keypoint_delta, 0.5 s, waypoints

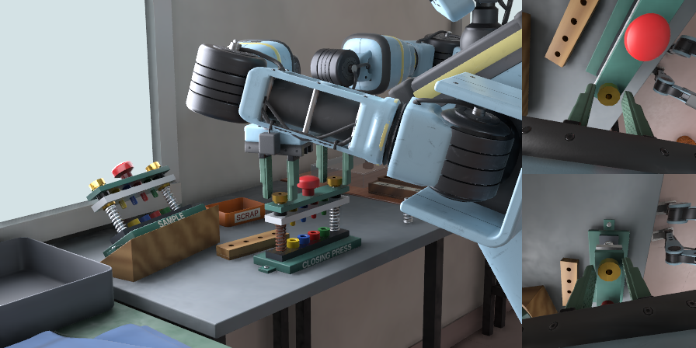R 133 383 1575, -1 100 -2, 88 0 -48, 38. L 26 381 1460, 1 100 0, 88 -1 -47, 38. Base. Camera 518, 0 23 97, 100 2 0

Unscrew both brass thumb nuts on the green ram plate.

R500500500553502531447500470 L499501501448500468553499530 B500500500
